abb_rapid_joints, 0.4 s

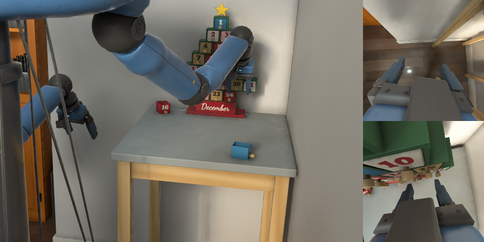R joints 15 53 66 11 -92 -21, 770 -361 877, 47 7 -88, 15 -99 0, 56. L joints -9 4 114 -2 -88 4, 549 149 713, 50 -4 -87, -9 -100 0, 94. Torso joints 486. Base. Camera -852 -651 1259, 91 28 -30, 30 -95 4
T_ROB_R: MoveAbsJ [15.4,52.5,65.6,11.2,-91.9,-21.0], vmax, fine, tool0;
T_ROB_R: g_MoveTo 56.4;
T_ROB_L: MoveAbsJ [-8.9,4.4,113.6,-1.9,-88.1,3.7], vmax, fine, tool0;
T_ROB_L: g_MoveTo 94.0;
Set_torso [485.5];
Set_base [0.0,0.0,0.0];

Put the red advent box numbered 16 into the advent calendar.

T_ROB_R: MoveAbsJ [7.0,43.4,84.3,6.5,-99.2,-10.7], vmax, fine, tool0;
T_ROB_R: g_MoveTo 64.4;
